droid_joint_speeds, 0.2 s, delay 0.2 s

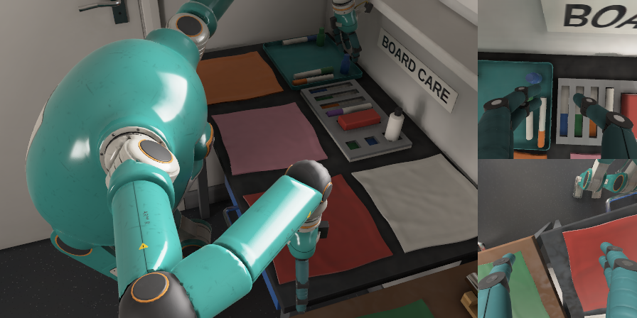R joints 88 102 -49 135 104 -86 -40, 370 -300 870, -1 0 -100, -13 99 0, 126, tips 0 -75 146, 12 74 147, -12 74 147. L joints 99 99 -61 104 -90 84 -38, 537 432 917, 26 12 -96, 36 -93 -2, 48, tips 0 33 145, 12 -32 147, -12 -32 146. Torso joints 354. Base. Camera 306 -811 1622, -6 73 -68, 100 7 -1

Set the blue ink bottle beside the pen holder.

[0.00, -0.01, 0.00, 0.00, 0.00, 0.00, 0.00, 0.00, 0.000, 0.000, 0.000, 0.000, 0.000, 0.000, 0.000, 0.000, 0.000, -0.18, 0.22, -0.05, 0.13, 0.05, -0.32, -0.01, 0.62, 0.000, 0.000, 0.000, 0.000, 0.000, 0.000, 0.000, 0.000, 0.000, 0.000, 0.000, 0.000, 0.00]
